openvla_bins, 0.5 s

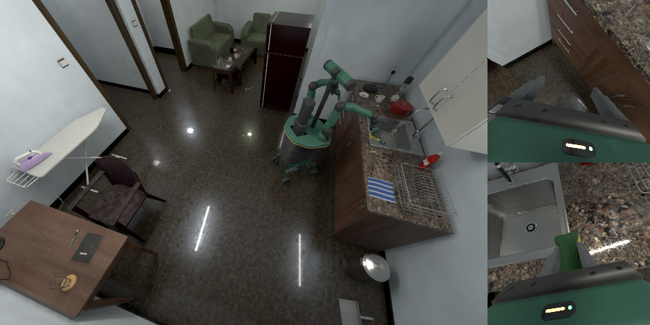R 1344 -272 1776, 55 60 59, -27 79 -55, 37. L 1131 -809 2166, 45 33 83, 42 74 -52, 110. Base. Camera 2339, 0 -57 -82

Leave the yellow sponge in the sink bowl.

128 128 128 128 128 128 83 128 128 128 128 128 128 255 169 157 136
